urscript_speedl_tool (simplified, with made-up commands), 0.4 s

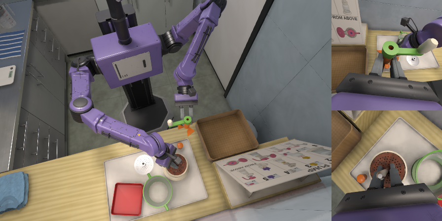R 17 868 175, 43 88 -18, -38 0 -92, 21. L 66 720 323, 4 60 -80, -100 0 -5, 23. Base. Camera 950, -3 88 46, 100 4 0

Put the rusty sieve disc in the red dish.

right: speedl(in_tool([0.069, 0.000, -0.133, 0.00, 0.00, 0.00]), a=5)
right: rq_move(254)
left: speedl(in_tool([0.000, 0.000, 0.000, 0.00, 0.00, 0.00]), a=5)
left: rq_move(254)
set_base([0.000, 0.000, 0.000])
